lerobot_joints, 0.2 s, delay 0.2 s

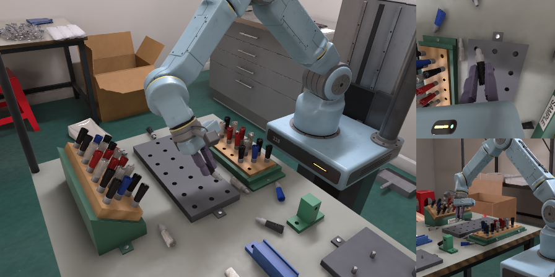R joints 10 43 16 93 -2 72 47, 568 86 887, -26 43 -87, 94 30 -14, 13. Torso joints 467. Base. Camera 879 525 1307, -49 -69 -53, -83 56 3
{"j1.pos": 9.9, "j2.pos": 43.1, "j3.pos": 15.9, "j4.pos": 92.6, "j5.pos": -2.5, "j6.pos": 72.3, "j7.pos": 46.8, "grip.pos": 18, "t1.pos": 466.6, "forward.pos": 0.0, "left.pos": 0.0, "turn_left.pos": 0.0}

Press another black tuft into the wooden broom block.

{"j1.pos": -0.5, "j2.pos": 36.9, "j3.pos": 6.4, "j4.pos": 100.0, "j5.pos": -5.8, "j6.pos": 64.6, "j7.pos": 65.5, "grip.pos": 0, "t1.pos": 466.6, "forward.pos": 0.0, "left.pos": -0.1, "turn_left.pos": 0.0}
